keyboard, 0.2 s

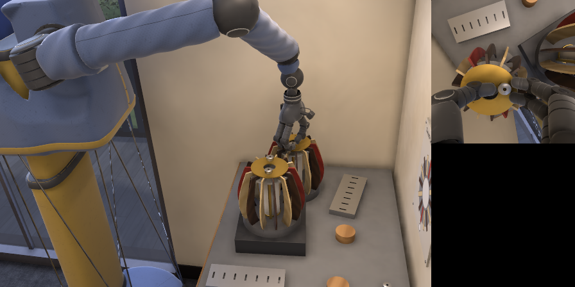R 201 848 1390, 0 100 -1, -72 0 -69, 25, tips 0 -25 159, 15 23 160, -15 22 160. Base. Camera 1071, -5 51 86, 100 10 0

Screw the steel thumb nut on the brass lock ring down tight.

> w1 q22 x1
